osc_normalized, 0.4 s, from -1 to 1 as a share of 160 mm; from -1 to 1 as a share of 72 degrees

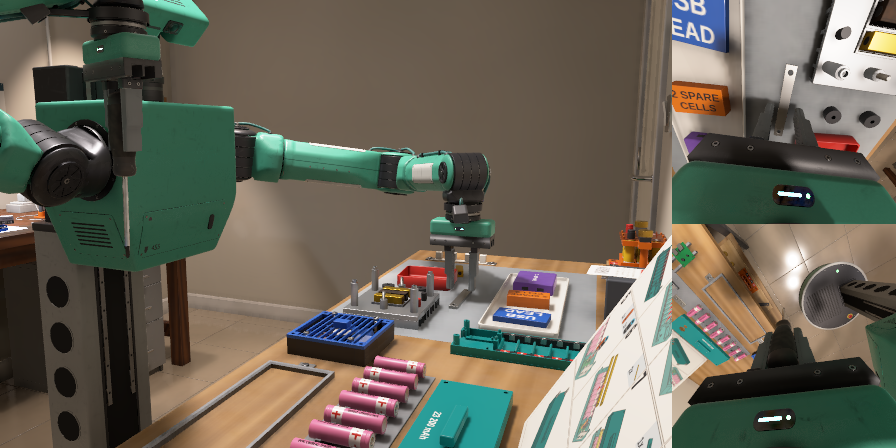R 334 -327 304, -1 0 -100, -95 32 1, 29. L 626 195 33, 0 0 -100, -100 -1 0, 30. Base. Camera 877 -852 309, -43 89 -15, 90 44 -1

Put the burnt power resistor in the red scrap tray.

[0.000, 0.000, 0.000, 0.000, 0.000, 0.000, 1.00, -0.157, -0.212, 0.400, 0.002, 0.001, 0.006, -0.07, 0.000, 0.000, 0.000]
